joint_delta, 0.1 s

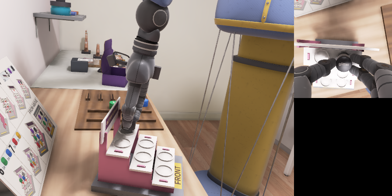R joints 92 10 -120 82 -65 -1 -56, 824 4 934, 8 -10 -99, -78 -63 0, 29, tips 0 -26 176, 15 25 178, -15 25 178. Torso joints 892. Base. Camera 1211 423 1198, -69 -64 -34, -71 70 10

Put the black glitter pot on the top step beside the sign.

R496501498496504497496485t500509497i500494498m500492498 B500500500
